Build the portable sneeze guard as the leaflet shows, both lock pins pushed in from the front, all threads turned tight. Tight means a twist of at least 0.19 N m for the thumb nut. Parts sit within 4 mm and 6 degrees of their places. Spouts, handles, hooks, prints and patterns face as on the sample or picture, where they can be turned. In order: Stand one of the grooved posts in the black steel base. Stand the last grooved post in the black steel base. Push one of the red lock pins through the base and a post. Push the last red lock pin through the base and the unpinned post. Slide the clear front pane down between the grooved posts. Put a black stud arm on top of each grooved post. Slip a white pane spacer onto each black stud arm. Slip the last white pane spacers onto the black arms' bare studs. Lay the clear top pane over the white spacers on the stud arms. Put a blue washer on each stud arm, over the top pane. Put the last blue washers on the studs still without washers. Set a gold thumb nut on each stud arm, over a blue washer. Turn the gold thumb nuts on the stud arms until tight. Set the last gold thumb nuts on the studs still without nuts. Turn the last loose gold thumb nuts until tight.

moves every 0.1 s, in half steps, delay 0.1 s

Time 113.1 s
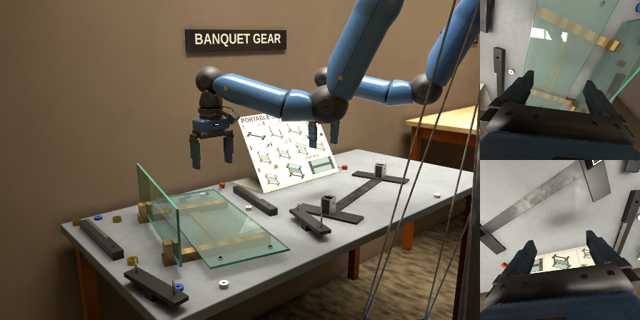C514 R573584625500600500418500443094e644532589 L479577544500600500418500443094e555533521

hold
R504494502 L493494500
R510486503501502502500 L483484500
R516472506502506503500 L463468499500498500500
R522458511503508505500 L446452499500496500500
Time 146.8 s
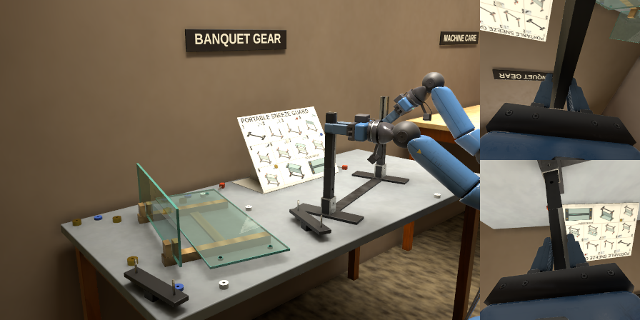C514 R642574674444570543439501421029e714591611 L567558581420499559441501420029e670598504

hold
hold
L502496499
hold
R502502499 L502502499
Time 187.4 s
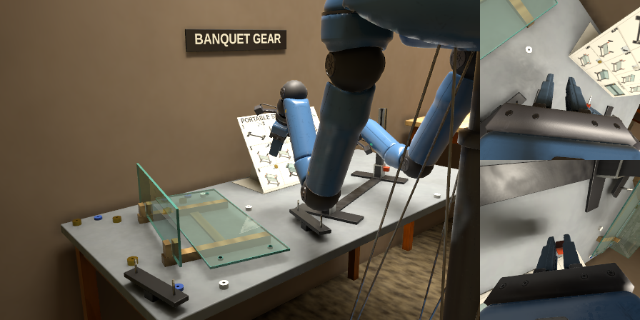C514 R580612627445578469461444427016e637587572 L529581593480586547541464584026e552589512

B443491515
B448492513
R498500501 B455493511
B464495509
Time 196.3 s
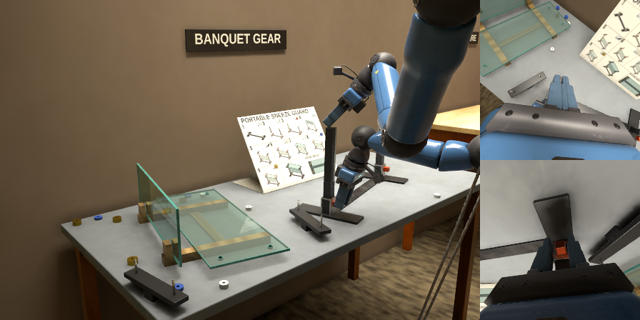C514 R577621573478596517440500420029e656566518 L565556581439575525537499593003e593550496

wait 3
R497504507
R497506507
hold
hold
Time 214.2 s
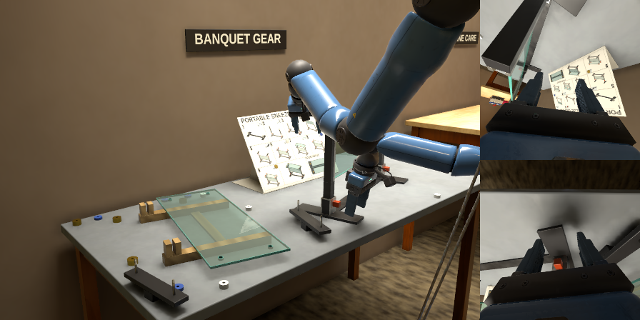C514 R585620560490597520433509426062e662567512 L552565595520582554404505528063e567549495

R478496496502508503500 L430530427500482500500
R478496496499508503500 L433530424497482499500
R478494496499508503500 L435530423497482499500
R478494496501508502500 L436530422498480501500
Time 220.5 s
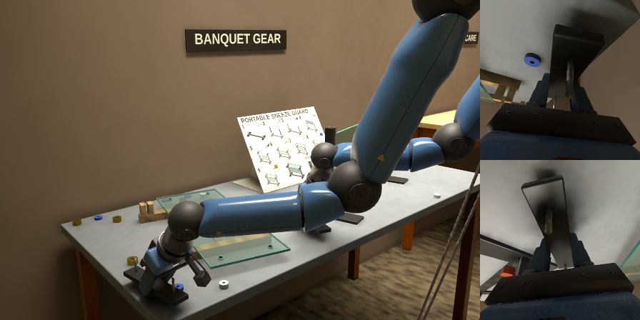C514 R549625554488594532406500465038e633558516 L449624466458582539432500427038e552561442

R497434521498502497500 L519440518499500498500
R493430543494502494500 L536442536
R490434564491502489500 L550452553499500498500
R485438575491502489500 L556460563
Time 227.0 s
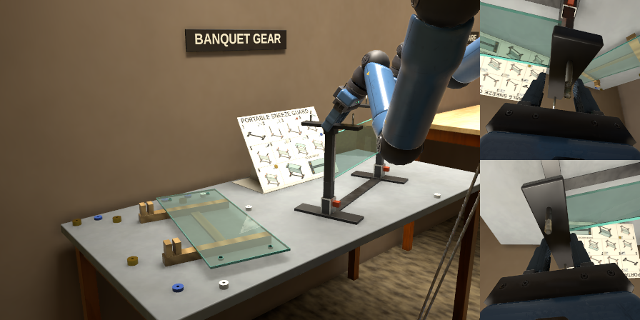C514 R639560676472594520441500420038e665520586 L568559580454582534441501419053e590553492

hold
hold
hold
hold
hold
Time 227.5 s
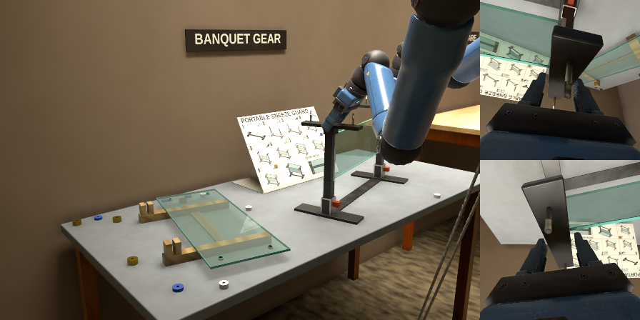C514 R639559676472594521441500420053e665520586 L568559580454582534441501419053e590553492

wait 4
R499500498
hold
R499500498
hold
hold
R502486499 L502494499
R507470496 L503486498
R521454491500502500500 L507476496
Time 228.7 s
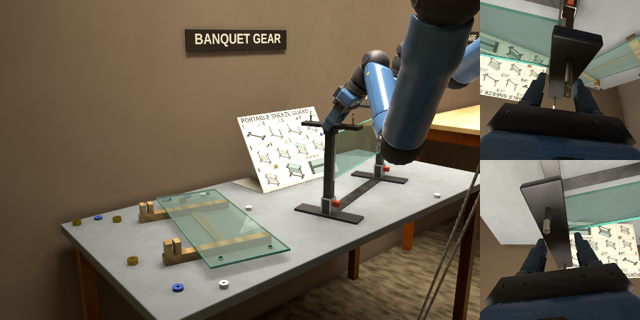C514 R639559676472594520441500420053e664520586 L568559580454582534441501419053e591553492

R534442487498508501500 L508468494
R552440480498516501500 L508464494
R564444474497524502500 L507462496
R575456472497528502500 L504460499501502502500
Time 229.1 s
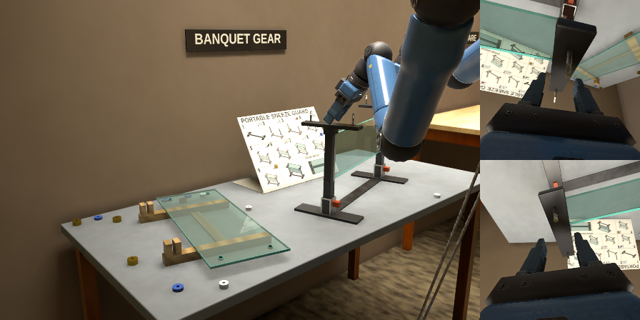C514 R646547673473594522436499424053e668521586 L569552579454582534441501419053e591551495

R574464475496528501500 L501460502
R560474479497522499500 L500468500
R539482486498514501500 L498478501
R517490493 L498490501
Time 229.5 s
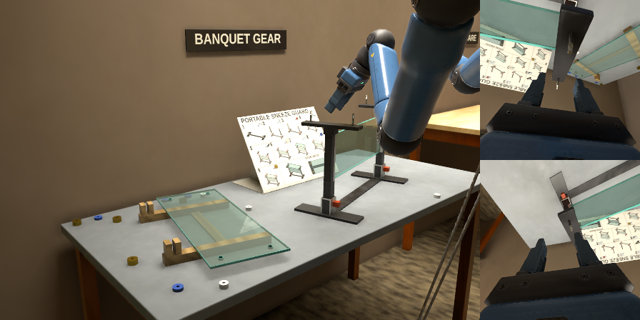C514 R661539667477594525422497438053e674524584 L570544579454581535440501420053e592549498

R506496498500502500500
hold
hold
hold
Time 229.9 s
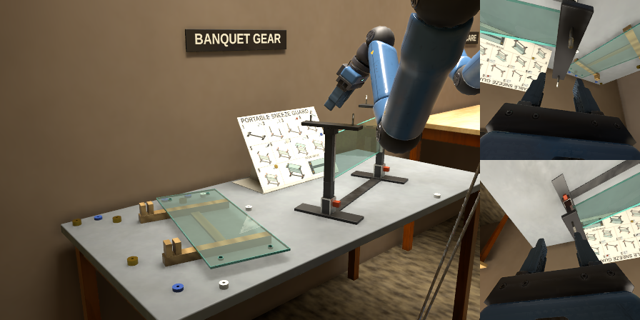C514 R664538667477594526420497440053e676525584 L569543580454581535440501420053e592548499

B501499504
B504499512
L500500500 B507498521
L497502502502500499500 B510496528
R494502501499500498500 B512495536
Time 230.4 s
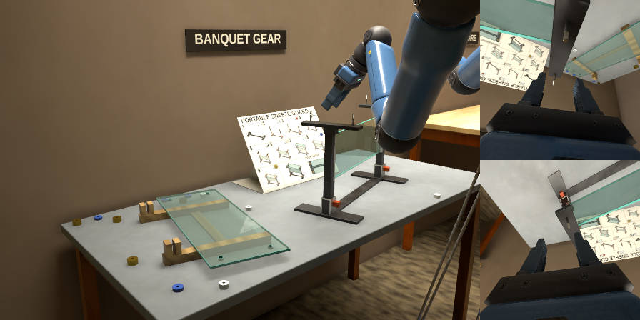C514 R657537668476594525422496437053e671525586 L565543578452581534443501418053e590548499

L498500501 B515495543
R500500500 B517495550
B519494557
B521493563
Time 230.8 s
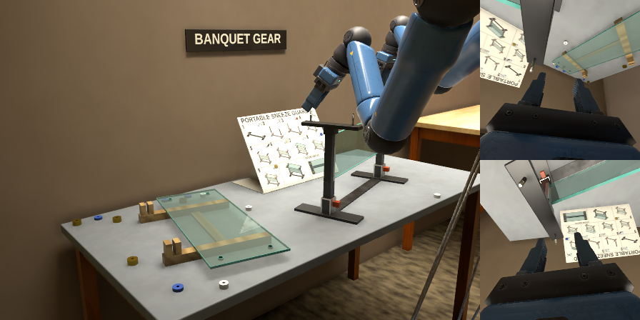C514 R627538675473594521431497428053e652525595 L548543574449581528454501411053e583548498

B522493567
B524492571
B525492575
B526492578
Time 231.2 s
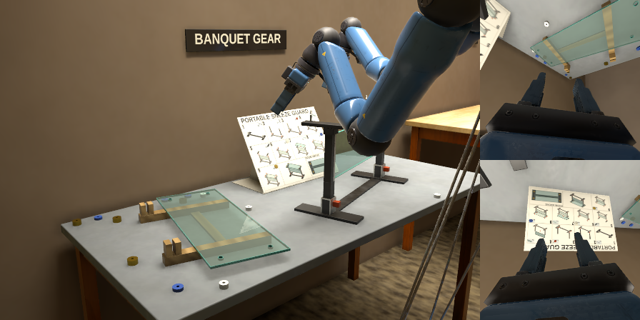C514 R579538677470594515447497415053e620525604 L522543562444581517473501404053e572548495

B527492580
B528492581
B527492581
B527492580
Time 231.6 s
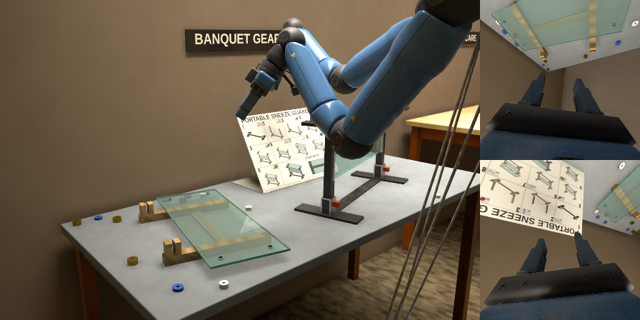C514 R522538666467594507469497405053e580524606 L496543541442581503498501400053e561548488

B526491578
B525492576
B524492573
B523493569
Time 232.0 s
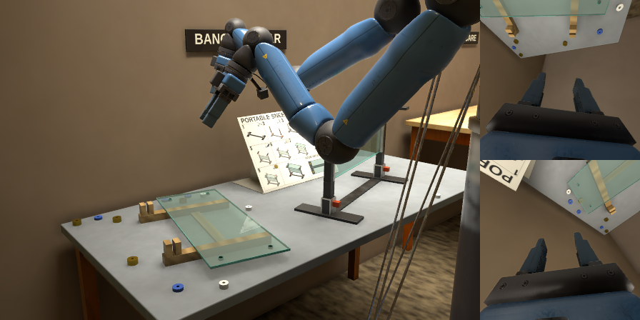C514 R477538646466594500490497401053e542524598 L477543518443581490519501402053e551548479

B522493563
B520494558
B517494552
B515495546
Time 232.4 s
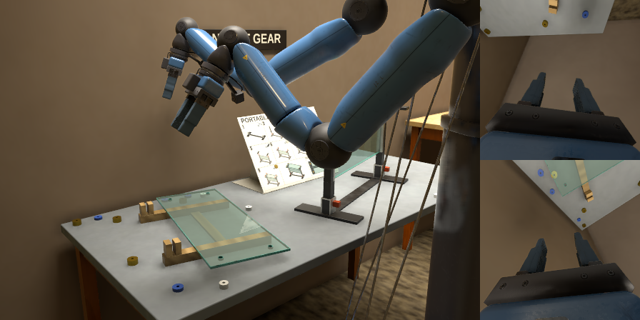C514 R434538614467594493513497401053e512524584 L464543489446581477541501409053e545548470

B512495538
B510496530
B507497522
R502498501 B505498514
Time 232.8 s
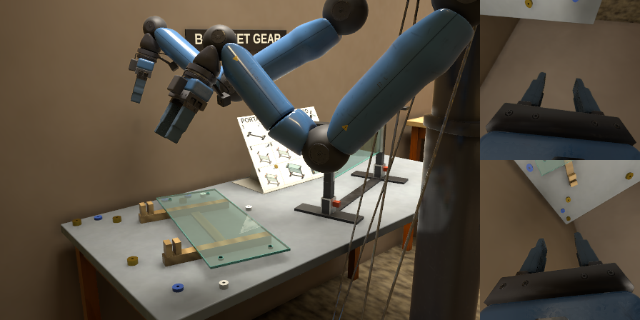C514 R415538593468594489525497403053e496524573 L459543473449581471552502414053e543548464

hold
hold
hold
hold
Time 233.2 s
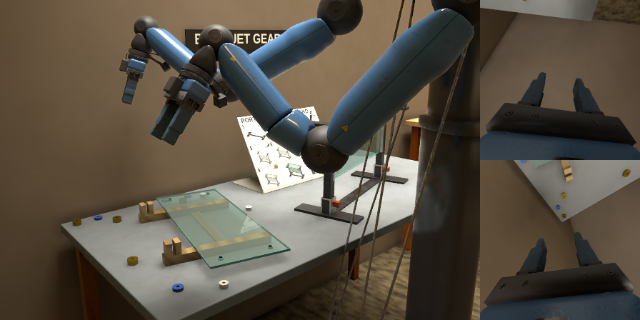C514 R411538589469594488527497404053e493524571 L459543470450581470554501416053e542548462

hold
hold
R504512508500506497487 L501510498501504498487
R513526517498512496500 L507524497501510498500
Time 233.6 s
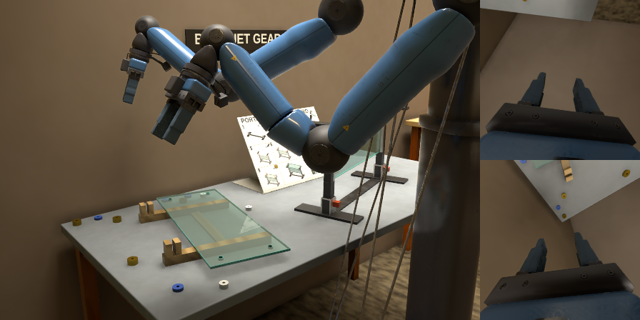C514 R411538589468594488527497404053e493524571 L459543470450581470554501416053e542548462

R523544529497522493500 L512540497501516498500
R531558539497528490500 L517554497502520497500
R533564546495532489500 L518560496503524495500
R533566546495534489500 L518562496503524495500
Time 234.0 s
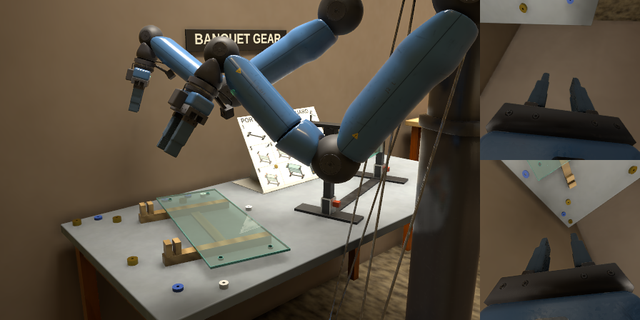C514 R416547595472595491512494401040e496529572 L461551470449583476544502410040e548553458

R533568546495534489500 L518562496502524497500
R535568544495532489500 L518562496502524497500
R536566543495532489500 L520560497503524495500
R535564544497534490500 L521562495503524495500
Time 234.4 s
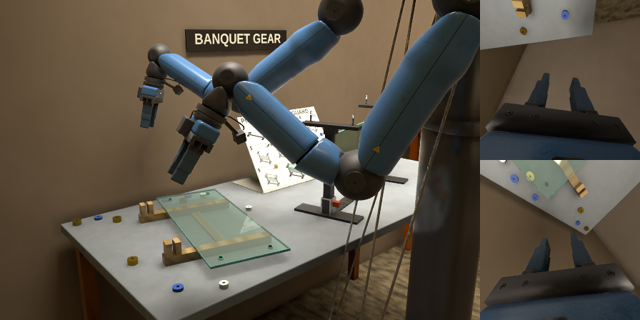C514 R423562605478597493486490402040e502534575 L465565469448585488526502404040e558560452

R537566544497534490500 L521564495502526497500
R540566541497532490500 L522564496502526497500
R542566537497532490500 L524564497502524497500
R543568536499534492500 L527564500502524497500
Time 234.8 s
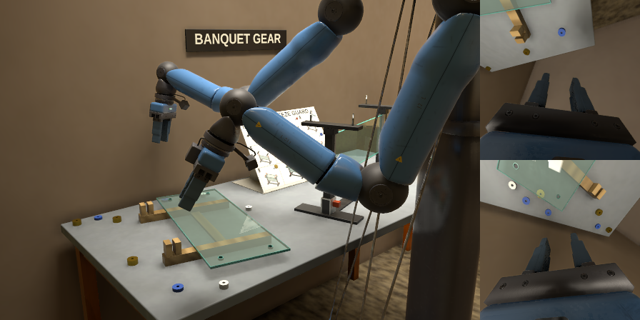C514 R431577615484599495461489409040e507538577 L470579468450586500507504400040e567564446

R544568534499534492500 L529564501501524498500
R548568529499534492500 L529564504501522498500
R552566527499534492500 L531564505498522499500
R553568526500534490500 L534564507497522500500
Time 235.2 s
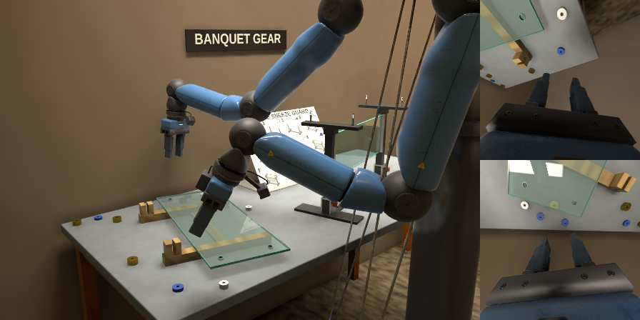C514 R441592622490599497438491422040e512542578 L476594468452587510489505401040e577567442

R554568524501534491500 L535562510499520502500
R555568520500534493500 L535560513498518503500
R555566520502534494500 L535558513496518502500
R553562518502532494500 L535554513496518502500
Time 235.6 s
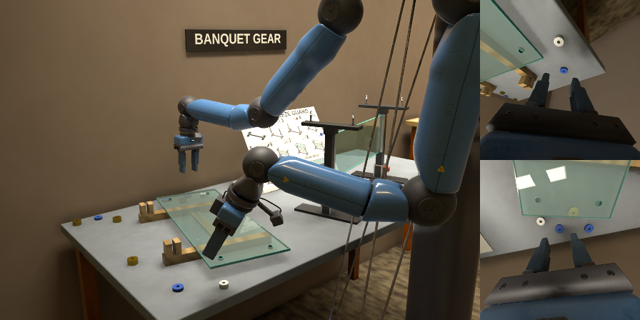C514 R453608627496600499419496442040e518546579 L483608470453587515474503404040e587568440

R542550513502524494500 L527542510498514503500
R529532508501516496500 L518528506499510502500
R515514503 L508514503
hold
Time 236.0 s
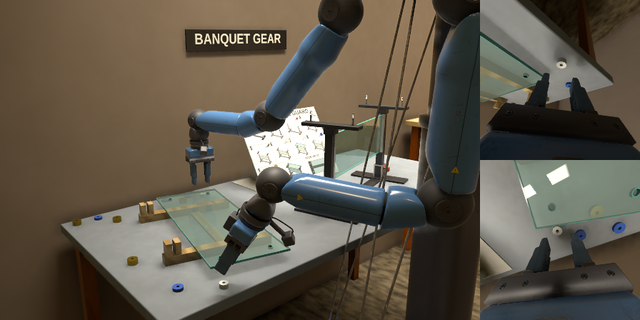C514 R462619630500600500409500458040e522549579 L489617473453587518463500407040e593568438

L501500498
hold
hold
hold
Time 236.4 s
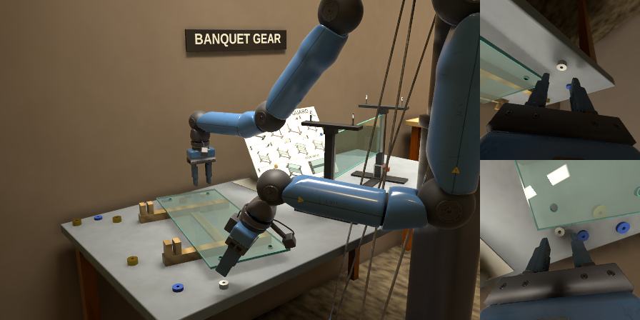C514 R463619631500600500409500459040e523549579 L489618473454587519463500407040e593568438

R500512500 L497510500
R500524500 L493522503
R501534498 L490532503
R500538500 L489538505
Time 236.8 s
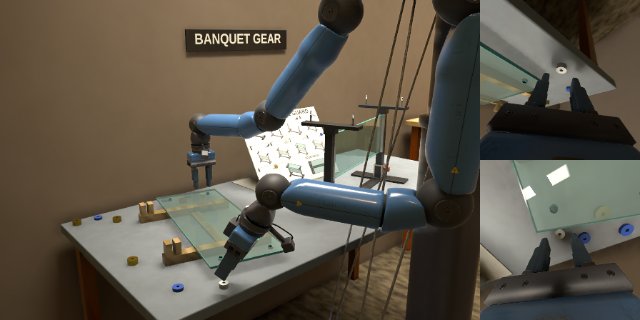C514 R463622631500600500409500458040e522549579 L489621473454587519463500407040e592568438

R500534500 L490534503
R500526500502502501460 L493526503500500500460
R501516498 L497516500
R501506498500500500500
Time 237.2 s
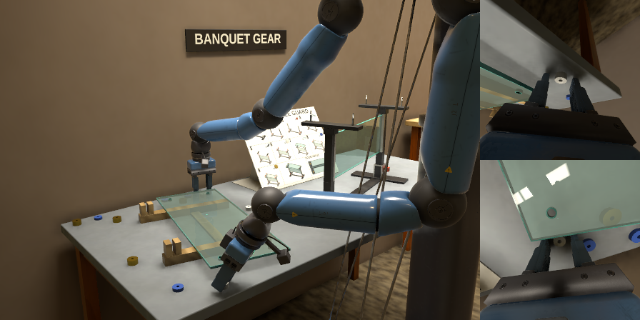C514 R463630630500600500409500459040e521547580 L486628474454587519463500407040e590568439

L500500500
R500500500
hold
hold
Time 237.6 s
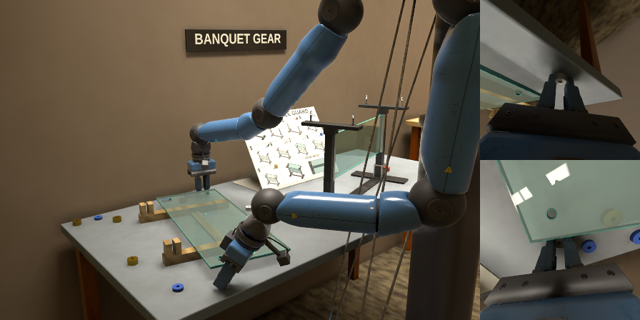C514 R463630630500600500409500459019e520547580 L486629474454587519463500407019e590568439

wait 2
R501486498 L500492500
R500470497 L500482500
R493452493 L501468498
R486436482 L501458496
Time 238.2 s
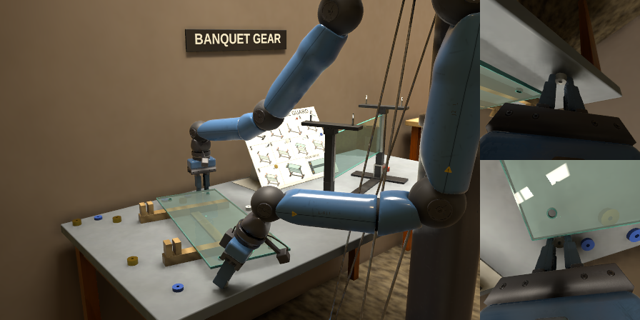C514 R463627630500600500409500459019e522548579 L486627474454587519463500407019e590568439

R472434463500502500500 L503454490500498500500
R459442444500504500500 L502452484500496500500
R453448432499506502500 L502452477500494500500
R454450427497506500500 L504454471500494500500
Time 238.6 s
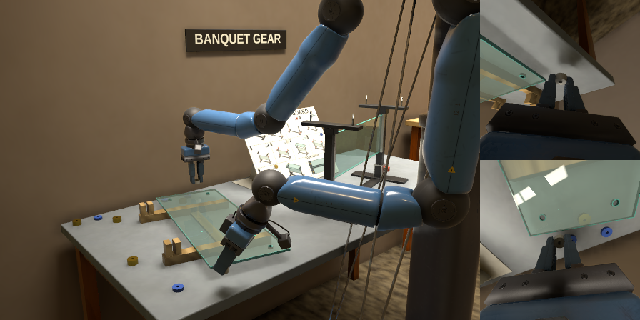C514 R457614622500600501408500460019e521550574 L487617472453587518464500407019e591568439

R455452426497506500500 L506452467500494500500
R455452426499506502500 L507452466500494500500
R456452424 L506452465498492499500
R457450425499504502500 L506452465498492499500
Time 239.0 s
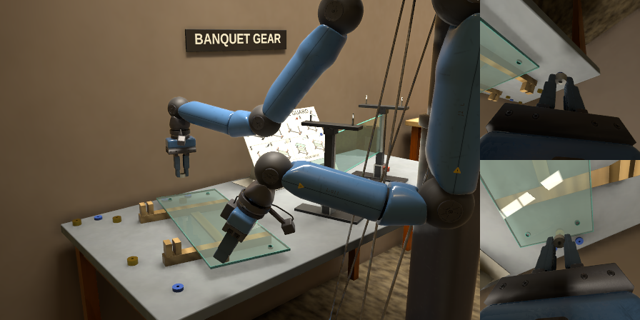C514 R448604608499600500407499464019e517550568 L488608466452586516468500405019e593568438

R457450425499506502500 L506452465500492500500
R457450425500506503500 L507454466500494500500
R457450425500506503500 L507454466500494500500
R459452424499506502500 L506452465500492500500
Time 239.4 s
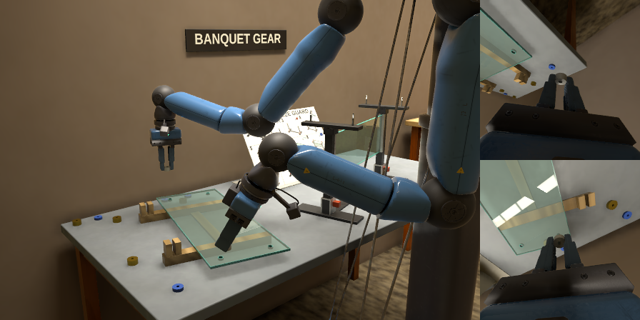C514 R438593592498600500405498468019e512549562 L489597458452587513474500403019e593568438

R459450424498504503500 L506452465500492500500
R460450425499504504500 L506452467500494500500
R460450425500506503500 L506452467500494500500
R460450425500506503500 L507452466500492500500
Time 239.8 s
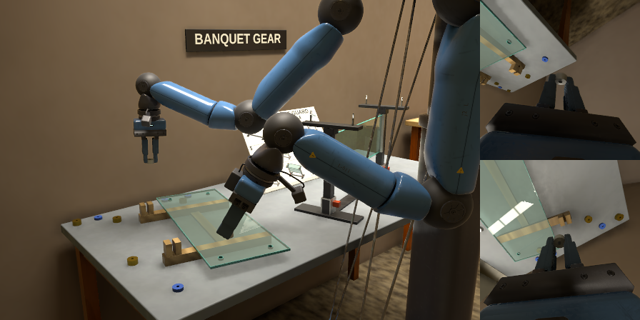C514 R428581573495600500404495472019e506545555 L491585449451587511479500402019e592568438

R461450423499506504500 L507452466500492500500
R465452428 L506456467500494500500
R474462444499504502500 L506466475500494500500
R482476463 L504476483
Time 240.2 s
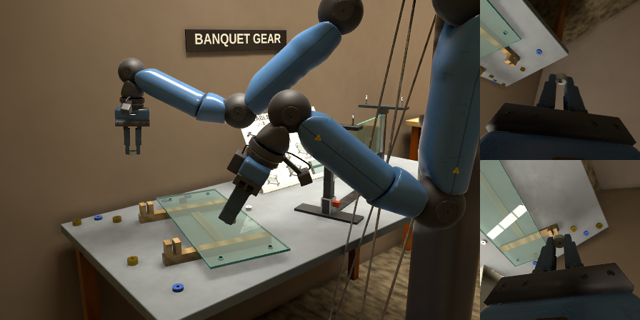C514 R420570556493600501403493476019e498539548 L492575442450586508485501401019e588568438

R493488483 L503488492
R498496496500500503500
hold
R502500501500500500500
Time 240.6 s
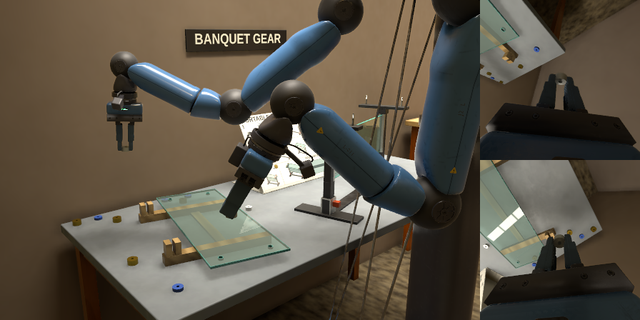C514 R417567551492600501403492478019e496537546 L493572439450587507486501401019e586568437

hold
R500492500e499492502 L500492500e500492500
R500478500e500478500 L500478500e500478500
R500464500e500464500 L500464500e500464500
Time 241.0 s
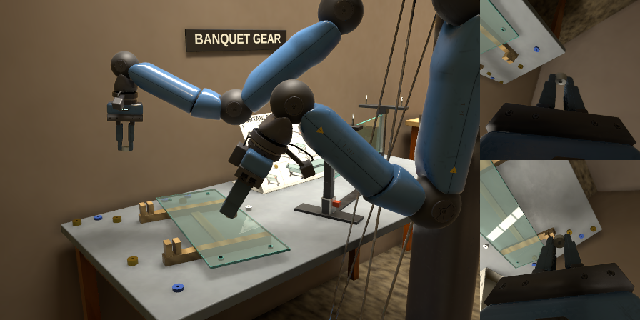C514 R417566551492600501403492478019e496537546 L493571439450587507486501401019e586567438

R502452501e499458502 L500454500e497458500
R502448501e497456500 L502448501e493458500
R500454500e497458500 L502454501e497460500
R500460500e500460500 L500460500e500460500
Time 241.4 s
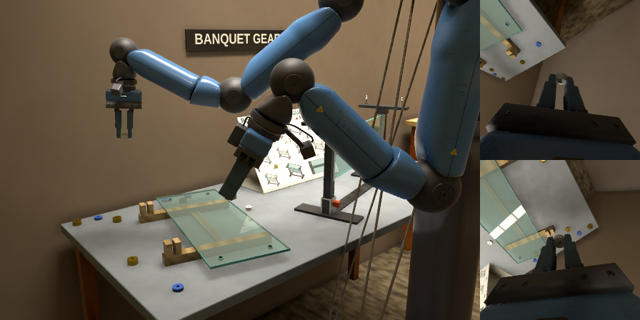C514 R417558551492600501403492478019e496528546 L493563439450586507486501401019e585559437

R500460500e500460500 L498460499e500460500
R500460500e500460500 L500460500e500460500
R500460500e500460500 L502460501e502460501
R502460501e500460500 L500460500e502460501
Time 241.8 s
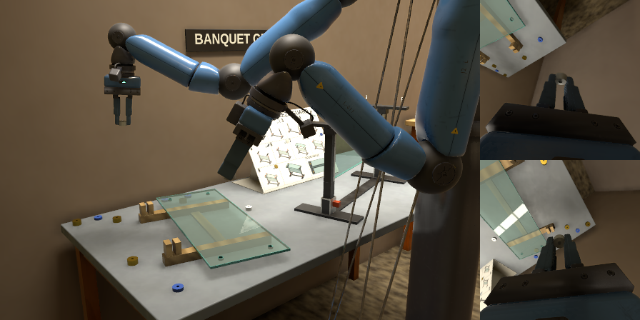C514 R417548551492600501403492478019e496519546 L493553439450586507486501401019e585550437

R502458501e500460500 L500460500e502460501
R500464500e503462500 L501466498e504460501
R500478500e503470500 L501478498e510466500
hold
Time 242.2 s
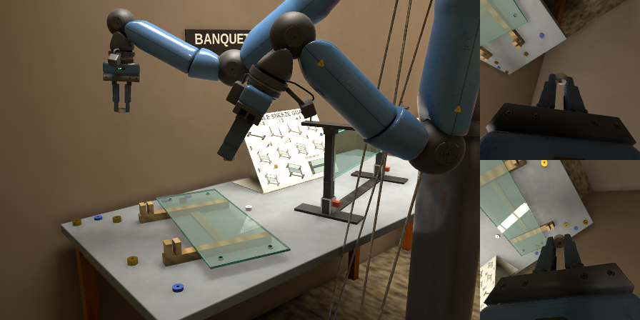C514 R417539551492600501403492478019e496510546 L493544439450586507486501401019e586541437

hold
hold
L499496502
hold
